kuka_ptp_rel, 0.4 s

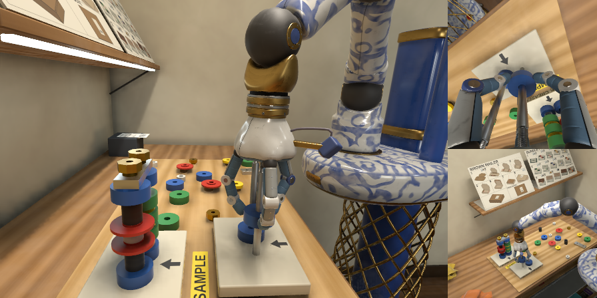R joints -43 43 -20 84 16 56 5, 523 269 107, 0 0 -100, 97 24 0, 42, tips 0 -30 146, 25 14 146, -25 14 146. Torso joints 525. Base. Camera 713 600 300, -35 -91 -25, -94 35 4

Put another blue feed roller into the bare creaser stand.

PTP_REL {A1 -0.01, A2 0.05, A3 -0.01, A4 -0.17, A5 0.00, A6 0.13, A7 0.04}
GRIP(46.8)
SET_thumb({thumb_x 0.0, thumb_y -9.6, thumb_z 2.3})
SET_index({index_x 12.3, index_y 6.1, index_z 3.7})
SET_middle({middle_x -10.7, middle_y 7.5, middle_z 3.5})
